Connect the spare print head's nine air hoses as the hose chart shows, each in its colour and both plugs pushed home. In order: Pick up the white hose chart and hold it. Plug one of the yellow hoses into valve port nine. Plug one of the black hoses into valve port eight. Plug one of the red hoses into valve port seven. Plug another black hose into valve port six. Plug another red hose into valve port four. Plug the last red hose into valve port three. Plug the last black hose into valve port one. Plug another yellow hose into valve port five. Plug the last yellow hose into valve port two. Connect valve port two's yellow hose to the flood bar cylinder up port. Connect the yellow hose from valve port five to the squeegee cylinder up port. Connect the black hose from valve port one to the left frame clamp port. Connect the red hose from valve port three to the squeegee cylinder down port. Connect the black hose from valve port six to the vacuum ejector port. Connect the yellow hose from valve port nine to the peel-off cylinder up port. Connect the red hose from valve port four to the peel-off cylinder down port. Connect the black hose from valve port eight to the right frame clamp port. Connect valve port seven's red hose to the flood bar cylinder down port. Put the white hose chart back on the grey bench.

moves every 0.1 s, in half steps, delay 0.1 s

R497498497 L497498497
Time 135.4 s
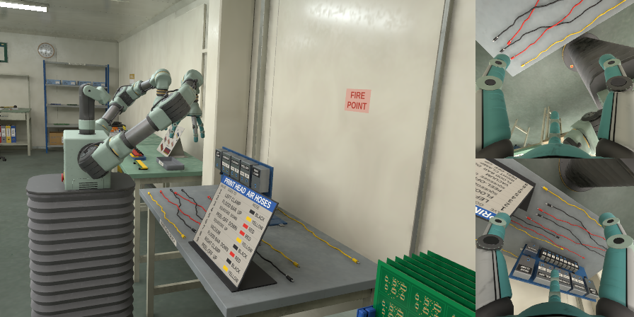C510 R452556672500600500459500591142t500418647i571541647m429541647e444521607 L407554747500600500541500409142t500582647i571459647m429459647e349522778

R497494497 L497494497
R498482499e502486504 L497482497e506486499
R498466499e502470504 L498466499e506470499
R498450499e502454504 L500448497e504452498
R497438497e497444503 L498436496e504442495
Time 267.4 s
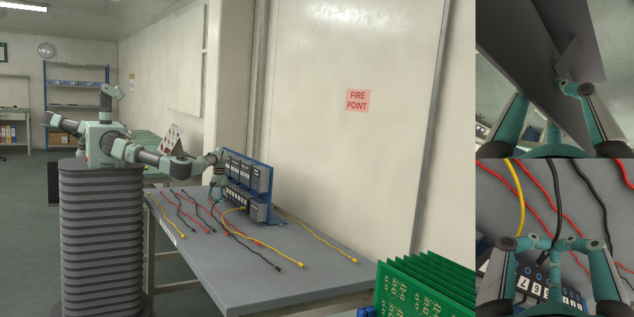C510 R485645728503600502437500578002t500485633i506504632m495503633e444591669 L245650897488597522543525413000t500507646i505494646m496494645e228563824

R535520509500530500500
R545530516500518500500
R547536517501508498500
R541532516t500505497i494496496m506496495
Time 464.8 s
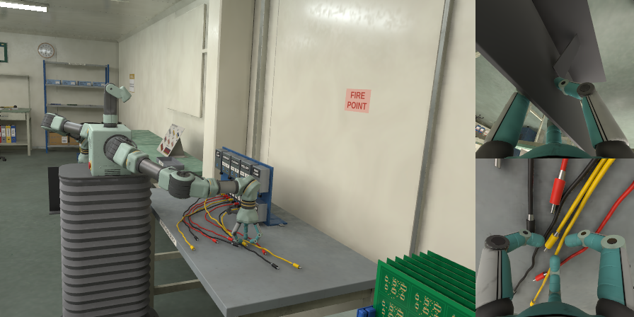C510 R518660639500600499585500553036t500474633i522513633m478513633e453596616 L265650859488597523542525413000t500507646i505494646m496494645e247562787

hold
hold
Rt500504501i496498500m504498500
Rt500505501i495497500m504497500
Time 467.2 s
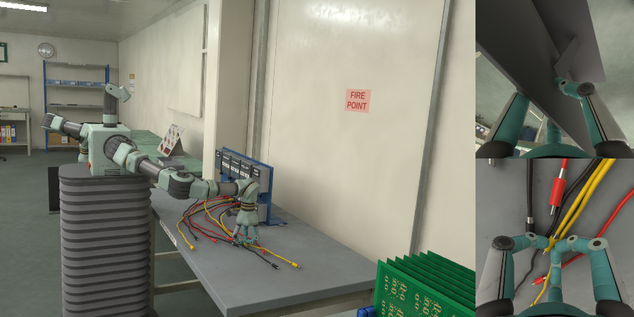C510 R518661639500600500585500553006t500482633i507504631m495505631e452596616 L265650859488597523542525413000t500507646i505494646m496494645e247562787

R499476497
R499482497t500503499
Rt500503499i492498496m508497495
Rt500502503i497501502m503500502
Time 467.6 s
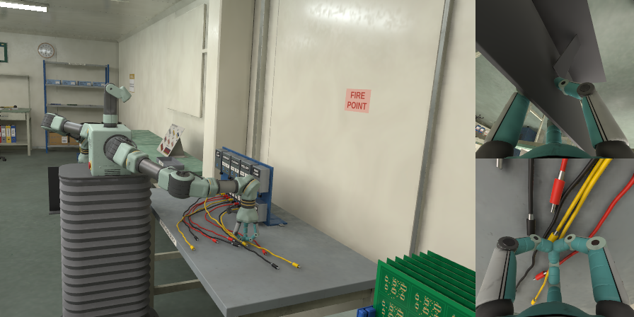C510 R518658639500600500585500553000t500489629i507501630m495501631e452595615 L265650859488597523542525413000t500507646i505494646m496494645e247562787

Rm501501502
Rt500503502i496500501
Rt500505500
R500498496t500505499
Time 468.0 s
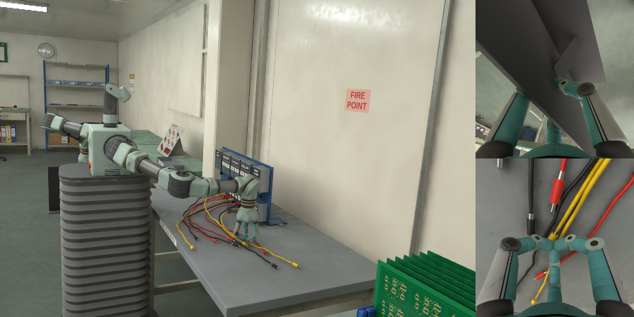C510 R518658639500600500585500553000t500490633i507503634m494503634e452595615 L265650859488597523542525413000t500507646i505494646m496494645e247563787

Rt500502499i496499498m504498497
Rt500503498i495497497m506497496
R503498493500498500500
R513498482496494498500
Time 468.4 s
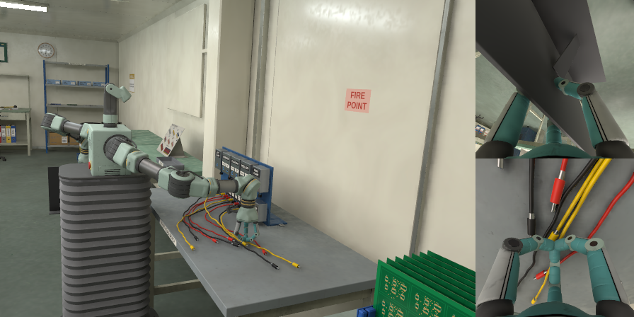C510 R518658639500600500585500553000t500492634i506503634m494504635e452595615 L265650859488597523542525413000t500507646i505494646m496494645e247562787

R525498469495490496500m505497496
R531498459493486495500
R532500457492486494500
R530506463492488494500m504497496
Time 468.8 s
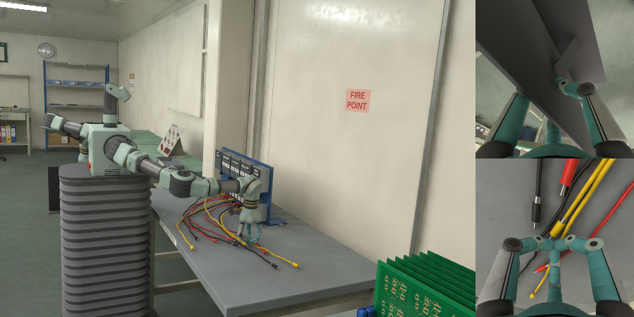C510 R522657634502600497582500558000t500492634i506503634m494503635e453595616 L265650859488597523542525413000t500507646i505494646m496494645e247563787

R523514468493490495500
R513522480i496497497
R508526492
R512522503500500496500
